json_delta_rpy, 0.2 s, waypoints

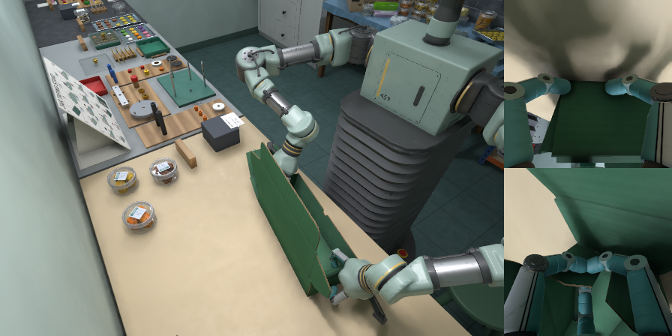R 487 -118 39, 49 -2 -87, -70 59 -40, 0, tips 0 -7 131, 5 2 131, -12 2 133. L 516 220 19, -9 -45 -89, 93 28 -23, 51, tips 0 33 134, 29 -16 134, -29 -18 135. Base. Camera 898 381 805, -39 -58 -72, -81 58 -2

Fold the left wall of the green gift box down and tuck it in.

{"right": {"position": {"x": -0.5, "y": -1.9, "z": -6.8}, "rotation": {"roll": -0.2, "pitch": 0.6, "yaw": -0.1}, "grip": 0.07, "thumb": {"thumb_x": 0.0, "thumb_y": 15.4, "thumb_z": -12.6}, "index": {"index_x": -19.2, "index_y": -9.9, "index_z": -20.3}, "middle": {"middle_x": 25.2, "middle_y": -9.7, "middle_z": -22.4}}, "left": {"position": {"x": 2.6, "y": -0.4, "z": -0.8}, "rotation": {"roll": 0.0, "pitch": 0.1, "yaw": -0.1}, "grip": 0.33, "thumb": {"thumb_x": 0.0, "thumb_y": 0.1, "thumb_z": 0.0}, "index": {"index_x": -0.7, "index_y": -0.5, "index_z": 0.1}, "middle": {"middle_x": 3.9, "middle_y": 4.9, "middle_z": -1.8}}}
